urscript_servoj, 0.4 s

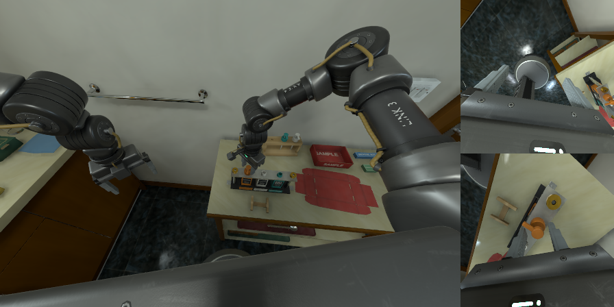R joints 103 13 -128 107 -53 2 -121, 477 -136 976, 0 -1 -100, 85 52 0, 44. L joints 117 39 -118 134 -68 8 -150, 401 261 1103, 0 0 -100, 47 -88 0, 110. Torso joints 852. Camera 125 -10 1542, 61 -8 -79, -13 -99 0
servoj([1.7924, 0.2221, -2.2398, 1.8664, -0.9257, 0.0393, -2.1071]) # right
rq_move(153) # right
servoj([2.0479, 0.6851, -2.0566, 2.3447, -1.1953, 0.1442, -2.6222]) # left
rq_move(0) # left
set_torso([0.852])

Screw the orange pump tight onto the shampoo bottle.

servoj([1.7076, 0.2354, -2.2016, 1.8244, -0.9649, -0.0118, -2.2143]) # right
rq_move(213) # right
servoj([2.0456, 0.6856, -2.0576, 2.3450, -1.1948, 0.1414, -2.6225]) # left
set_torso([0.853])
